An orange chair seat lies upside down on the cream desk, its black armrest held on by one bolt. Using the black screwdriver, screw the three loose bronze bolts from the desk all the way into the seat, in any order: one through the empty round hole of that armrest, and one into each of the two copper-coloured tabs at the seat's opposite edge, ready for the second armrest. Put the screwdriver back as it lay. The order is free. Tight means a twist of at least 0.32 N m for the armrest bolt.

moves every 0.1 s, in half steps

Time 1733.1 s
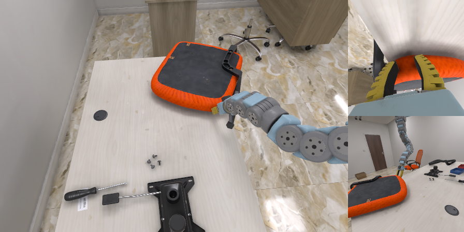C551 R552702422485583554404501473041e585634337

R494490521
R493490523
R493490527
R493490529
R493490529504502502500
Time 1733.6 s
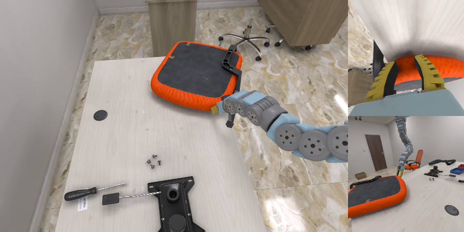C551 R551702423485583554404501473041e585634339

R492490531
R492490531
R492490533
R492490533
R492490533
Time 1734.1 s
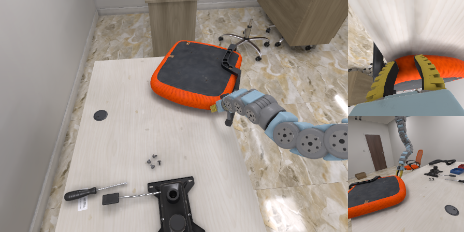C551 R550702425485583554404501473041e584634341

R492490533
R492490535
R492490535
R492490535
R492490535
